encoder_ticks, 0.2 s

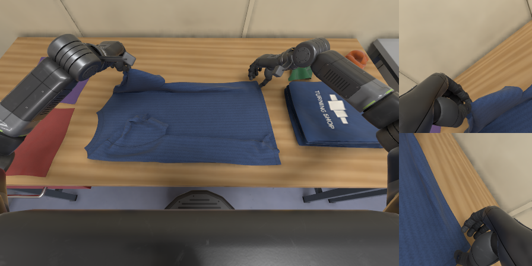R joints 60 46 -63 81 76 -50 -12, 582 -232 865, 5 3 -100, 78 62 6, 34, tips 15 22 124, 21 71 125, 4 72 125, -12 72 122, -28 74 109. L joints 45 51 -41 116 30 -74 48, 533 248 966, 26 0 -97, -97 0 -26, 0, tips 16 -49 121, 21 -57 126, 4 -50 123, -12 -48 122, -28 -51 109. Torso joints 302. Base. Head 0 60. Camera 74 0 1374, 47 0 -88, 0 -100 0
2733,2577,1333,2973,2910,1482,1917,34,15,22,124,21,71,125,4,72,125,-12,72,122,-28,74,109,2563,2627,1580,3372,2389,1204,2596,0,16,-49,121,21,-57,126,4,-50,123,-12,-48,122,-28,-51,109,302,0,0,2048,2049,2733

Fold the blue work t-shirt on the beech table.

2739,2529,1334,2873,2991,1453,1751,42,15,18,124,21,75,125,4,75,125,-12,76,122,-28,78,109,2563,2628,1581,3373,2389,1205,2596,0,20,-78,102,20,-32,114,5,-44,120,-12,-48,122,-28,-51,109,302,0,0,2048,2049,2733
